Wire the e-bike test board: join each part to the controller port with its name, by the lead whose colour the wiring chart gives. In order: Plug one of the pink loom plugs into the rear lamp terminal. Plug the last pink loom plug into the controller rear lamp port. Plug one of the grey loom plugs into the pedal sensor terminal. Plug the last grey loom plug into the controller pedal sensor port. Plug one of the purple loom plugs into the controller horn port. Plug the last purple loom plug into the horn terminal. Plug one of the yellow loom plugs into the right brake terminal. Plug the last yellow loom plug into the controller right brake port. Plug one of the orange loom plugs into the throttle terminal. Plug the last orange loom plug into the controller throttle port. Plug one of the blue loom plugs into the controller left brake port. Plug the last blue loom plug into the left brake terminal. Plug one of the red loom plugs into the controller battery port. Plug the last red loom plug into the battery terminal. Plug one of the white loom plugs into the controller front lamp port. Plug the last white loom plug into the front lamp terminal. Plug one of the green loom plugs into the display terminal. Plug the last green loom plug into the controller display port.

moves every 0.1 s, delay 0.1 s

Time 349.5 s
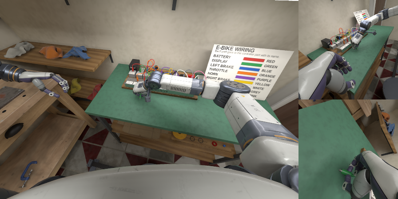C552 R486633363507597525403500525000t518535606i519556608m506544567r490540559l479540554e583577318 L394590331546583470428515432024t515472624i521434625m504434625r488433622l473431609e361555251

R500492500
R500482500501499500500i504482488m500500497r500501498l500501498
R498469501503497499500
R495459502507493499500
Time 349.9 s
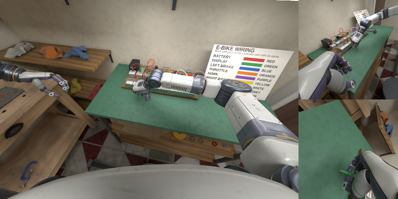C552 R485627363507596527403500523000t518535606i519556608m506544564r490541557l478541552e583575318 L394590331546583469428515432024t515472624i521434625m504434625r488433622l473431609e361555251

R490451503513489497500m500501499r499501499e497472508
R486448504518486497500e496470508
R482452505522487497500
R480460506524490497500
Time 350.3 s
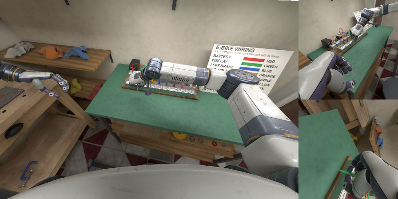C552 R481607365504588548400500507000t518535606i519556608m506545563r490542556l478541551e582564321 L394590331546583469428515432024t515472624i521434625m504434625r488433622l473431609e361555251

R478468507526496497500
R478472509526503498500
R478475515525510498500
R479478523523514498500
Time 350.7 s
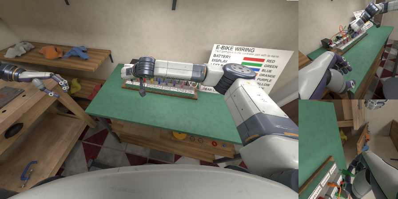C552 R472595370508567574400502509000t518535606i519556608m506545563r490542556l478541551e574562323 L394590331546583469428515433024t515472624i521434625m504434625r488433622l473431609e361555251

R483485537520516498500
R488494548516515497500
R494511548512513497500
R497526541508509498500e473514499
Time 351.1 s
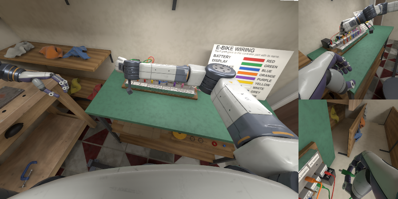C552 R468591386525549584404501528000t518535606i519556608m506545563r490542556l478541551e560564325 L394590331546583469428515433024t515472624i521434625m504434625r488433622l473431609e361555251

R499542526505505499500e484521496
R501547514503503499500e488524495
R501545505
R501534502
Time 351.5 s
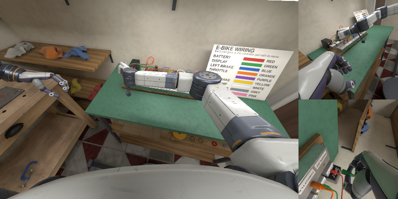C552 R467607393530544584406500534000t518535606i519556608m506545563r490542556l478541551e554573323 L394590331546583470428515433024t515472624i521434625m504434625r488433622l473431609e361555251

R501520501
hold
hold
hold
